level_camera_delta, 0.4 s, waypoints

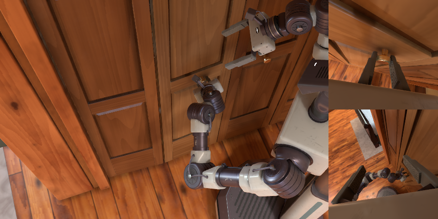R 160 1174 747, -76 64 -2, -3 -1 100, 104. L 116 1705 931, -13 64 76, 89 -26 37, 31. Camera 2611, -2 90 42, 100 3 0

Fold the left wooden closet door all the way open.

R501500500500501500500 L505499477500477500469
